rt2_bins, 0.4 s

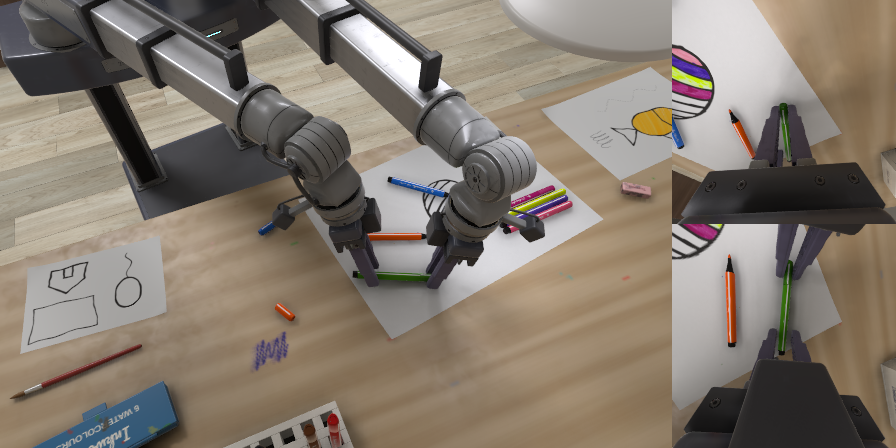R 760 88 25, 25 19 -95, 84 -53 11, 21. L 811 167 16, -9 -14 -99, 84 -54 0, 12. Camera 1062 -120 641, -53 27 -80, 49 87 -3

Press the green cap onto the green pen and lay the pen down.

0 125 125 127 94 123 123 188 127 127 128 128 126 128 235
